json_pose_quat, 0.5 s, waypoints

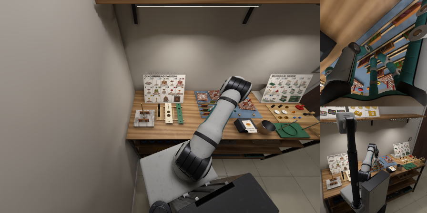R 384 -583 960, -9 -5 -100, 90 -42 -6, 21, tips 0 -18 146, 113 -37 129, 11 14 146, -11 15 146, -113 -37 129. Base. Camera 13 157 1761, 58 -22 -79, -35 -94 0
{"arm": {"position": [0.384, -0.583, 0.960], "rotation": [0.004, -0.842, -0.537, 0.049], "gripper": 0.021, "thumb": [0.000, -0.018, 0.146], "index": [0.113, -0.037, 0.129], "middle": [0.011, 0.014, 0.146], "ring": [-0.011, 0.015, 0.146], "little": [-0.113, -0.037, 0.129]}, "base": [0.000, 0.000, 0.000]}

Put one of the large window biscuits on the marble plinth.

{"arm": {"position": [0.348, -0.647, 0.953], "rotation": [0.004, -0.822, -0.567, 0.057], "gripper": 0.020, "thumb": [0.000, -0.019, 0.147], "middle": [0.010, 0.014, 0.147]}}
